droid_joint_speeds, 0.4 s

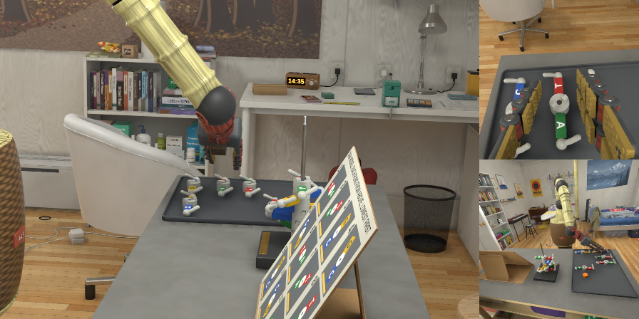R joints -15 8 85 48 76 54 49, 566 372 89, 1 81 -58, 100 -2 -1, 45. Torso joints 290. Camera 696 -1428 527, -5 97 -24, 100 6 3

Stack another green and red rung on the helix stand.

[-0.01, 0.07, -0.03, -0.03, -0.05, 0.02, 0.01, 0.66, 0.000]
